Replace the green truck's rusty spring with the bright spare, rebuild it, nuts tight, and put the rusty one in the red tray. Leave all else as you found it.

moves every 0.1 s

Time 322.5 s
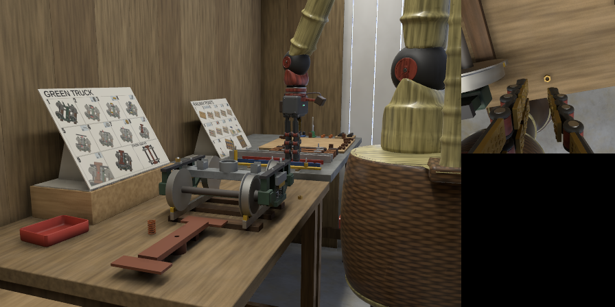C509 R549560584499600499547501588024e584404537

R515558505501487499500
R509550502502493500500
R505538500502497500500
R501520500
hold
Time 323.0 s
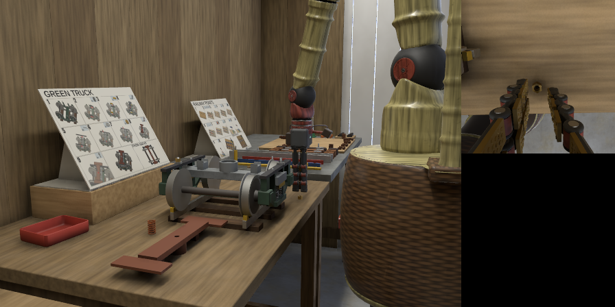C509 R553582585500600499536501593024e576417551

R500499499
hold
hold
hold
hold
R499499498
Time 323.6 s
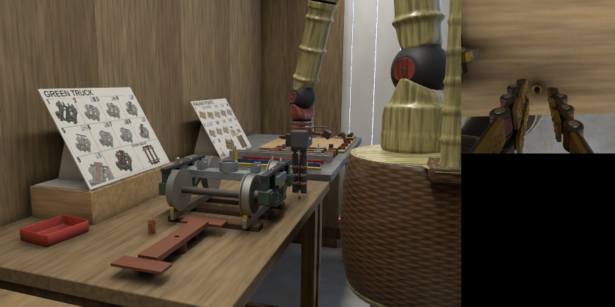C509 R553583585500600500536500593024e576417551

hold
hold
hold
R500505499
R500511499
R500514499
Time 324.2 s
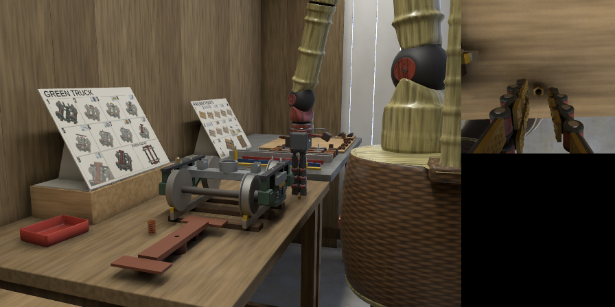C509 R552585585500600500536500593024e575419553

R500510499
R501505498
R501500499
hold
R501498499500500500483
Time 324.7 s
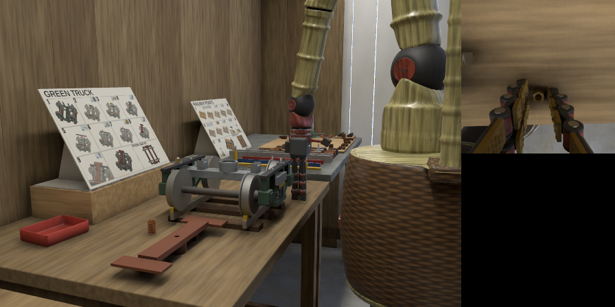C509 R552588585500600500536500593024e573421555

hold
hold
hold
hold
hold
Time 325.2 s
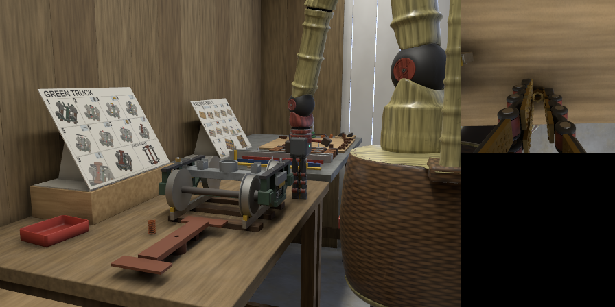C509 R552588585500600500536500593012e573421555

hold
hold
hold
hold
R500498499
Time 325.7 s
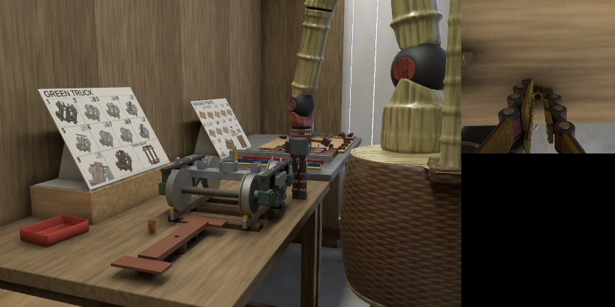C509 R553588585500600500536500593011e573421555

R500492499
R500486499
R501481499
R501482498
R501488499
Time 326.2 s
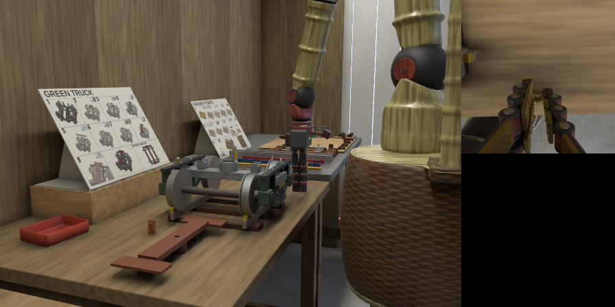C509 R552582585500600500536500593011e576417551

hold
hold
R500498500
hold
R500491497500498501500
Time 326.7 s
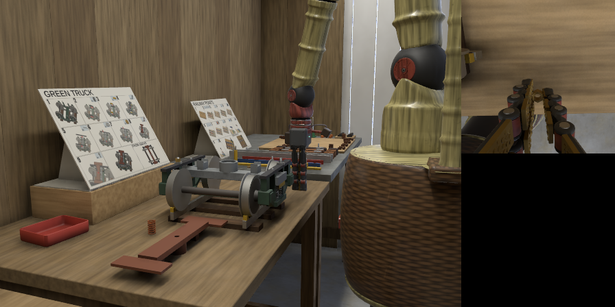C509 R552581585500600500536500593011e576416551

R499479493500493501500
R496464490500486500500
R494453486500480500500
R492449482500474500500
R491450479499470500500
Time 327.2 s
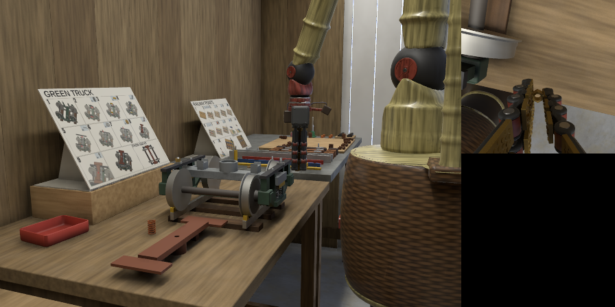C509 R549562579499600501504499600011e583405537

R490454477499467499500
R488458476499464500500
R488463474499461500500
R488469472499459500500
R487475471499458500500
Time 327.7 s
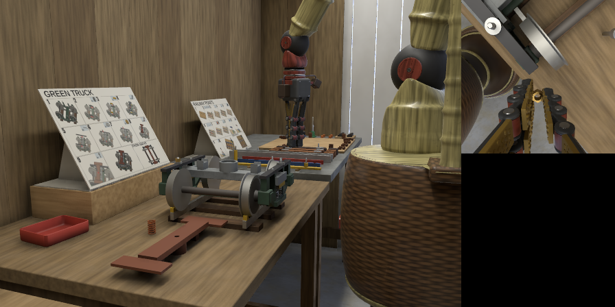C509 R543543566500600501443499582011e592395519

R486482470499456500500
R486488471499455500500
R486495470499455500500
R486502470499455500500
R487509471499456501500
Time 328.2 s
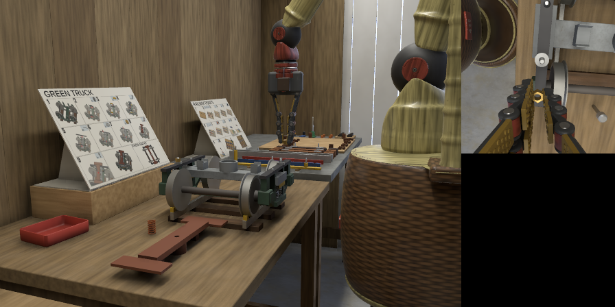C509 R536540551501600501402500518011e595394512

R489513475499461501500
R492513481499470501500
R495510488499481501500
hold
hold
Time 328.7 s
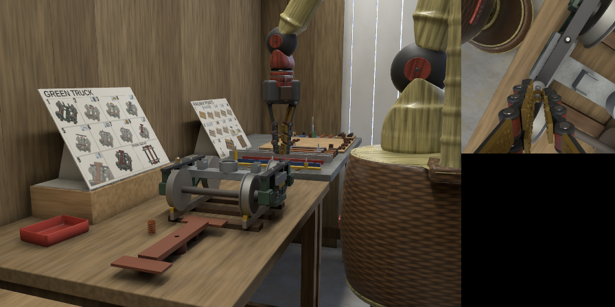C509 R532545544500600500402499481011e591395513

R501498500500500500500
R501499500
hold
hold
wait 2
R502498501
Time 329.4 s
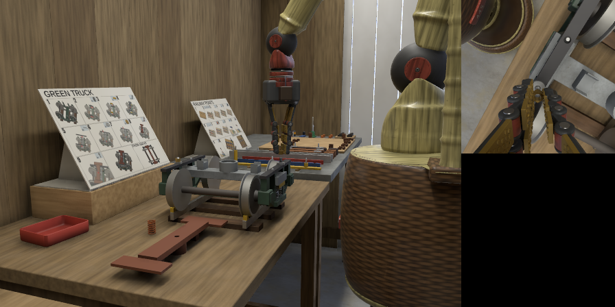C509 R532546544500600500402500481011e591395513

hold
hold
hold
R501500500
R501502501
R501505501
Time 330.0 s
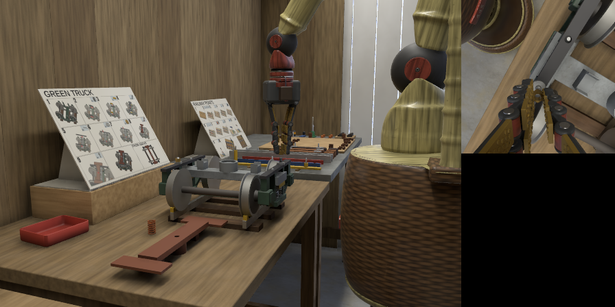C509 R532546545500600500402500481011e590395513

R501508501
R501509500
R501508500
hold
hold
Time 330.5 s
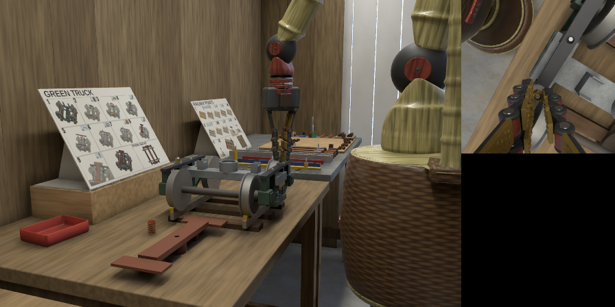C509 R532550544500600500402500481011e587397515

hold
R501500501
R501501501
hold
hold
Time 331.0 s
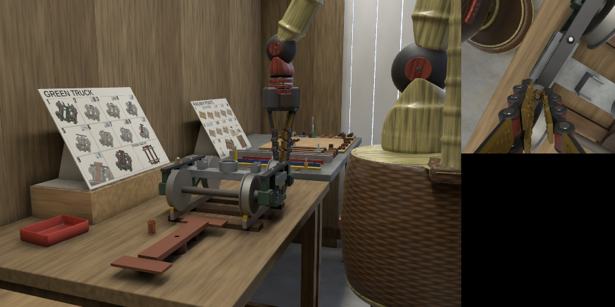C509 R532550544500600500402500481011e587397515

R501501501500524500500
R502501501500548501500
R502501501500561501500
R501501501500562500500
R501501501500563500500
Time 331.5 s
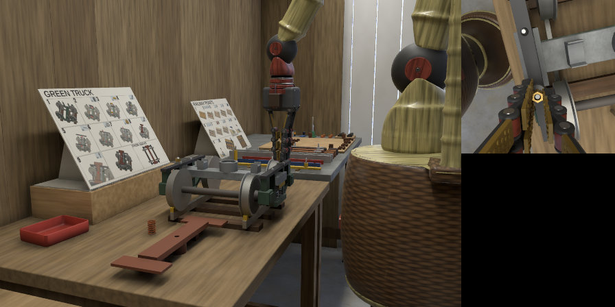C509 R532550545500600500421500561011e587397515

R501501501500563500500
R501501501500563500500
R501501500500563500500
R501501500500563500500
R501502500500563500500
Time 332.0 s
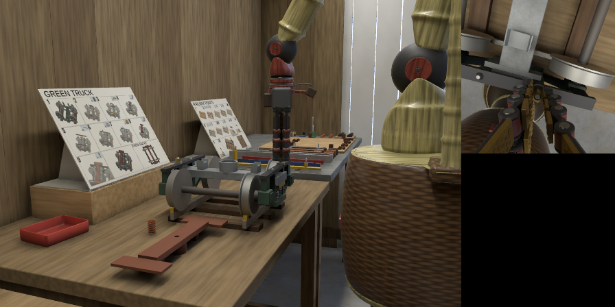C509 R532550545500600500518500598010e587397515

R501502500500563500500
R501502500500563501500
R501502500500563501500
R501502501500563501500
R500502501500562500500
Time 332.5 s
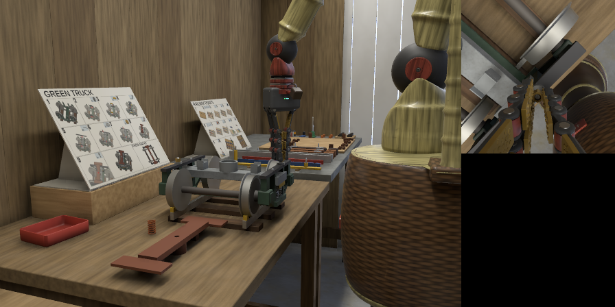C509 R532550545500600500595500530010e587397515

R500502501500562500500
R500502501500563501500
R500502501500563501500
R500502501500563501500
R500502501500563501500
